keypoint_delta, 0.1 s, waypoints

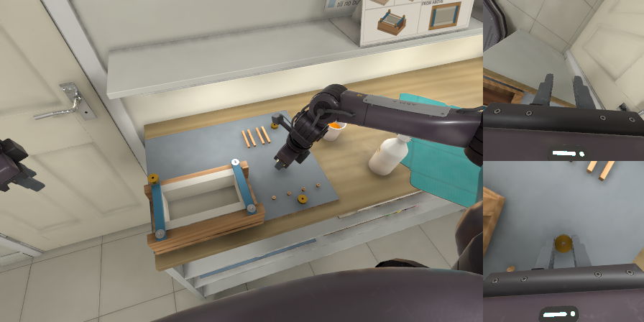R 130 618 442, -20 97 16, 64 0 77, 25. L -476 459 280, -4 99 16, -72 -14 68, 32. Base. Head -16 54. Camera 659, 0 81 59, 100 0 0

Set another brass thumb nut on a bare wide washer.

R501482500500500504494500497 L501500499499499502498500502 B500500500 E501499
